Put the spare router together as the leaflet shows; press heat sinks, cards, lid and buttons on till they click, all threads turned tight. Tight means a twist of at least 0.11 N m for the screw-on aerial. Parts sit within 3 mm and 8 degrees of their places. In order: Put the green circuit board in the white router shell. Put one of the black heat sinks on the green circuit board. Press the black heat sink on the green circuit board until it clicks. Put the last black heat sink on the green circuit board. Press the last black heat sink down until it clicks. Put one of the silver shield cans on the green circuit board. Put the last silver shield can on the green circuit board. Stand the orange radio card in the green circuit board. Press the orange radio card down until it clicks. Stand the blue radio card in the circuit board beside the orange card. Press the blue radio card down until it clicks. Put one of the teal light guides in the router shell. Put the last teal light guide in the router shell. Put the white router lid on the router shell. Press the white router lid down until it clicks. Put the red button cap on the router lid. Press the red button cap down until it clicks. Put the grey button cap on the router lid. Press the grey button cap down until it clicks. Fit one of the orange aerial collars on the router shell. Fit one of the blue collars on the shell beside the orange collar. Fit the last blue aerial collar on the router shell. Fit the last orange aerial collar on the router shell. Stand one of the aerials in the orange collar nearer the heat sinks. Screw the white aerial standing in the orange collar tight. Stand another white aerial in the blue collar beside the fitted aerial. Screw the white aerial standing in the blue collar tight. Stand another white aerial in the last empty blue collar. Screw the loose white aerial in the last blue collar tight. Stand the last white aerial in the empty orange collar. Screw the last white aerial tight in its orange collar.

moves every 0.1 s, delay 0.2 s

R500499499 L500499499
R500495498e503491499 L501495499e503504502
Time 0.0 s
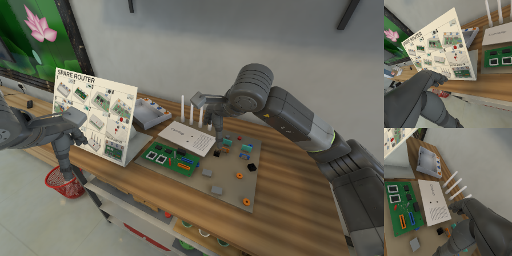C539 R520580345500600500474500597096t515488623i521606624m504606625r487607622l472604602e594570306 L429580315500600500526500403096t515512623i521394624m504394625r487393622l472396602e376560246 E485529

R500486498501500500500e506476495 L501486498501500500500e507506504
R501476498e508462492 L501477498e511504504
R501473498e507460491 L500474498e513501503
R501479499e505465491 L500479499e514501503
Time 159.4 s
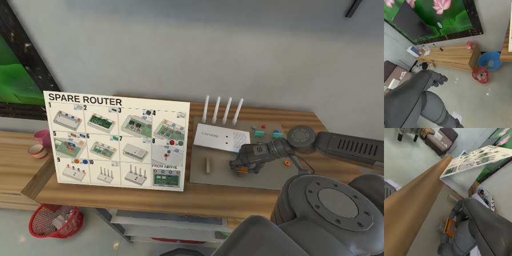C546 R554626322488599503401488506022t517521607i517571608m506544568r490542560l478540555e625544270 L380551209500600500576500435096t515512623i521394624m504394625r487393622l472396602e406546128 E461540

R498506500
R499504501
R499503501
hold
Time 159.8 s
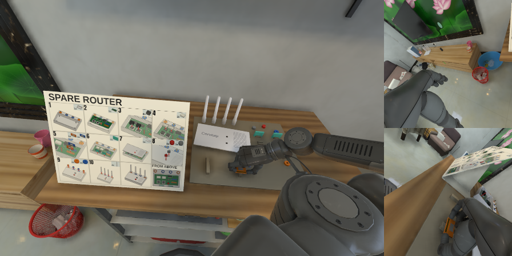C546 R553628322489599505401489503022t517521607i517571608m506544568r490542560l478540555e625545271 L380551209500600500576500435096t515512623i521394624m504394625r487393622l472396602e406546128 E461540

hold
hold
Rt499501500i500498500
Rt500501500i500499500
Rt500499500i500501500
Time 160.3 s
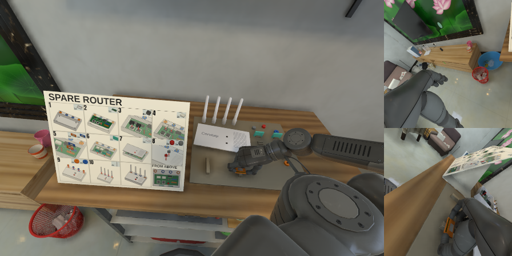C546 R553629322489599505401489503022t517521607i517571608m506544568r490542560l478540555e625545272 L380551209500600500576500435096t515512623i521394624m504394625r487393622l472396602e406546128 E461540

R500500500t500498500i500502500
Rt500497500i500503500
Rt500497500i500503500
Rt499496501i499505500m500500503r500500502l500500502
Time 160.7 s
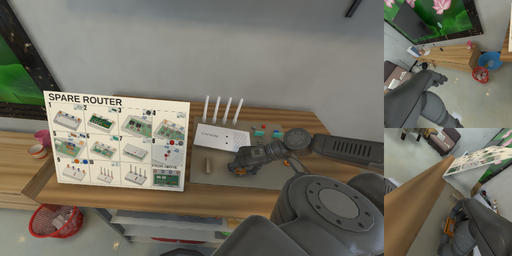C546 R553629322489599505401489503024t517520607i517573608m506544568r490542560l478540555e625545271 L380551209500600500576500435096t515512623i521394624m504394625r487393622l472396602e406546128 E461540

Rt499497500m500500504r500499504
Rm500500505r500499505l500500503
Rr500499503
R499498501r500500502
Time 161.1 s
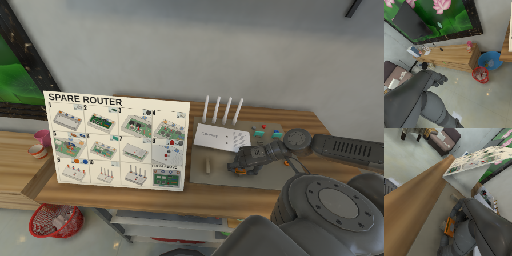C546 R553629322489599505401489503030t516516607i516578608m506544571r490541563l478540556e625545271 L380551209500600500576500435096t515512623i521394624m504394625r487393622l472396602e406546128 E461540

R499496501m500500501l501500501
R500492502496500499500r500500501
R500487504489499498500
R499486509480499496500l500499501
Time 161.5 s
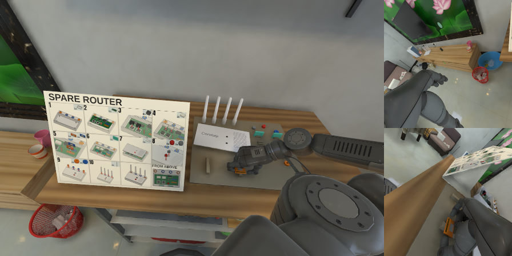C546 R553627322489599504401489504031t516515607i516578608m506544574r490540565l479540558e625545272 L380551209500600500576500435096t515512623i521394624m504394625r487393622l472396602e406546128 E461540

R498488513471499495500
R497491513469499495500
R498494511474499496500
R499496506483500497500
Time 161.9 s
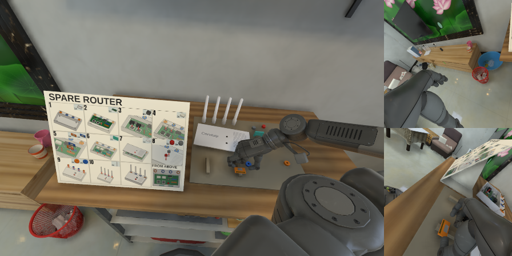C546 R553623325494597475400495505031t516515607i516578608m506544574r490540566l479539559e622544287 L380551209500600500576500435096t515512623i521394624m504394625r487393622l472396602e406546128 E461540

R499498503492500498500
hold
hold
hold
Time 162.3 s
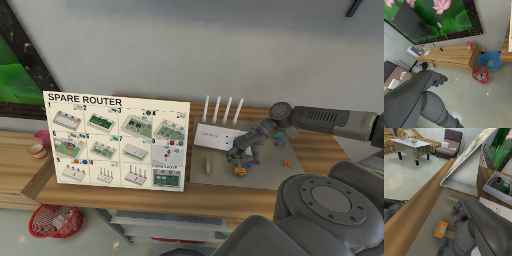C546 R553621326498590456400500505031t516515607i516578608m506544574r490540566l478539559e619546294 L380551209500600500576500435096t515512623i521394624m504394625r487393622l472396602e406546128 E461540

hold
Rt500498504i499503505
Rt503492512i499511514
Rt500483516i499521516
Rt498477511i501522509
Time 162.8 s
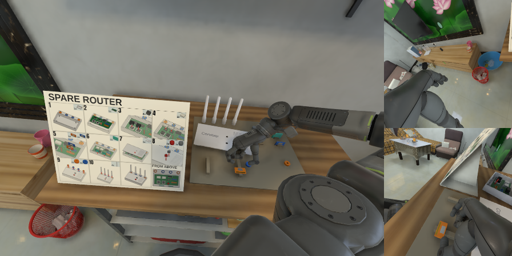C546 R553621326498590456400500504033t516514610i515581612m506544574r490540566l478539559e619546294 L380551209500600500576500435096t515512623i521394624m504394625r487393622l472396602e406546128 E461540

Rt499482504
Rt499490500
Rt499496499
hold
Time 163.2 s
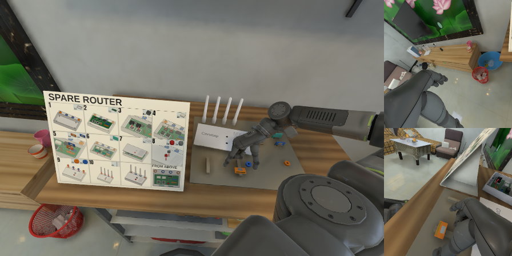C546 R553621326498590457400500504069t516490624i515605624m506544574r490540566l478539559e619546294 L380551209500600500576500435096t515512623i521394624m504394625r487393622l472396602e406546128 E461540

R500500500499500500500t500503501i500498501
R500500500498500500500t500509502i499492502
R500501501496500500500t500514501i499489501
R499502502493500500500t500512500i500488500
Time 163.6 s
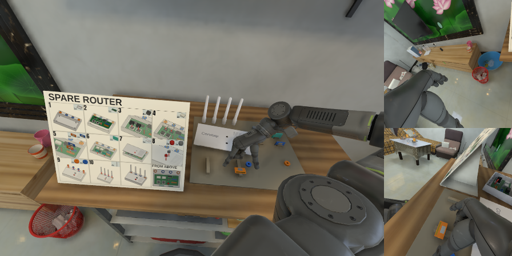C546 R553622326498590456400500505066t515492624i515602625m506544574r490540566l478539559e619546294 L380551209500600500576500435096t515512623i521394624m504394625r487393622l472396602e406546128 E461540

R499503502491500500500t500509500i500489500
R499503502491500500500t500510500i500488500
R500503502491499500500i500492500
R499502501491499500500t500505500i500496500m500500499r500500499l500500499
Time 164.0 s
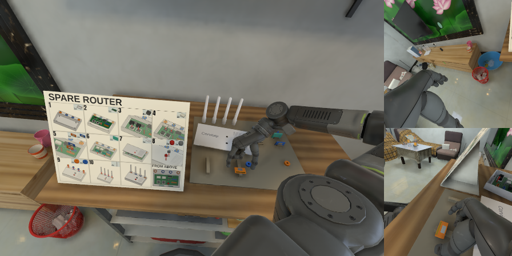C546 R553622326498585448400500505047t515504625i515588625m506544574r490540566l478539559e617547298 L380551209500600500576500435096t515512623i521394624m504394625r487393622l472396602e406546128 E461540

R499503502491500500500t500499500i500499500m500500501r499500500l501500500
R499503502491500500500t500503500i500495500
R500503502491500501500m500500501r500500501l500500501
R500504501493500501500
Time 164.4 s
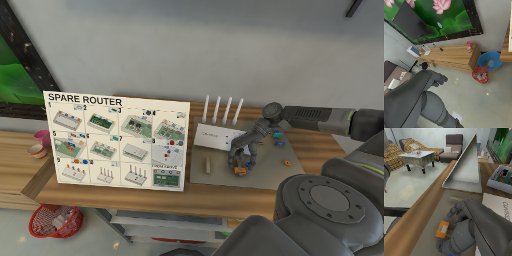C546 R553623326498577437400500504037t515510625i515581625m506544575r490540566l479539559e615549304 L380551209500600500576500435096t515512623i521394624m504394625r487393622l472396602e406546128 E461540

R499506500494500500500t500504500
R499505500t500502500i500497500m500500499
R499503501t500506499i500492499m500500497r500500497l501500498
R500501501t500500499i500499500m500499500r500500499l501500500
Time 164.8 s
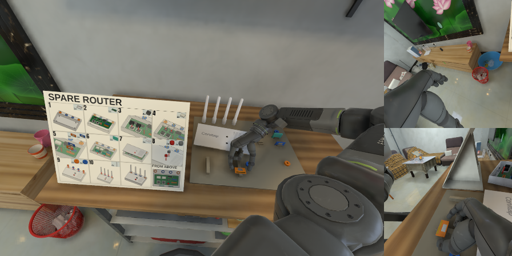C546 R553625326498572430400500504031t515515625i515577625m506544575r490540566l478539560e613551307 L380551209500600500576500435096t515512623i521394624m504394625r487393622l472396602e406546128 E461540

Rt500500499i500503500m500500501r500500501
R499500500t500499500r500500501l500500501
hold
hold
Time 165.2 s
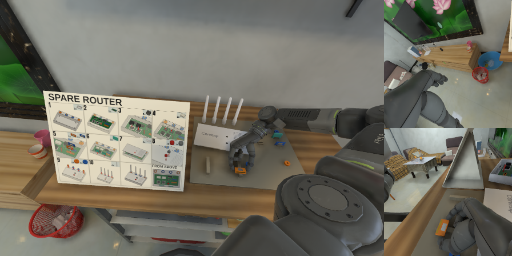C546 R553626326498572431400500504029t515516624i515577625m506544574r490540566l479539560e612551307 L380551209500600500576500435096t515512623i521394624m504394625r487393622l472396602e406546128 E461540

hold
Rt500503500i500498500
Rt500505500i500496500
Ri500496500
Rt500504500i500495500
Rt500503500i500496500
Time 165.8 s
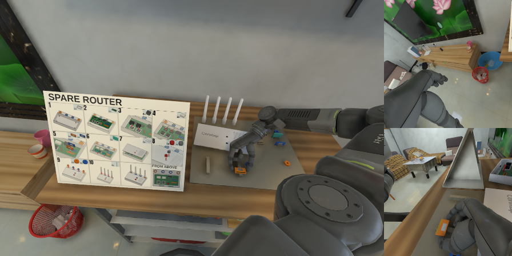C546 R553626326498572431400500504025t515520624i515575625m506544574r490540566l479539560e612551307 L380551209500600500576500435096t515512623i521394624m504394625r487393622l472396602e406546128 E461540

Rt500501500i500499500
Rt500505499i500495499m500500498r500500498l500500498
Rt500506499i500494499m500500497r500500497l501500497
Rt500507499i500493499m500500497r500500497
Ri501493499m500500497r500500497l501501497
Rm500500497r500500497
